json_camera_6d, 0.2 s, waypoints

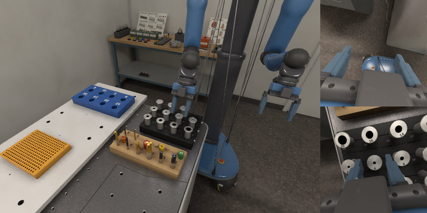R 86 24 749, -17 95 28, -91 -26 33, 50. L 468 32 698, -17 94 28, -91 -26 33, 94. Base. Camera 1449, 1 -80 -60
{"right": {"position": [0.086, 0.024, 0.749], "rotation": [-0.382, 0.198, -0.903, -0.909, -0.258, 0.328], "gripper": 0.050}, "left": {"position": [0.468, 0.032, 0.698], "rotation": [-0.383, 0.199, -0.902, -0.908, -0.261, 0.328], "gripper": 0.094}, "base": [0.000, 0.000, 0.000]}

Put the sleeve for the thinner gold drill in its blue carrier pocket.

{"right": {"position": [0.085, 0.038, 0.759], "rotation": [-0.382, 0.197, -0.903, -0.909, -0.257, 0.328], "gripper": 0.050}, "left": {"position": [0.468, 0.032, 0.698], "rotation": [-0.383, 0.198, -0.902, -0.908, -0.261, 0.328], "gripper": 0.094}, "base": [0.000, 0.000, 0.000]}
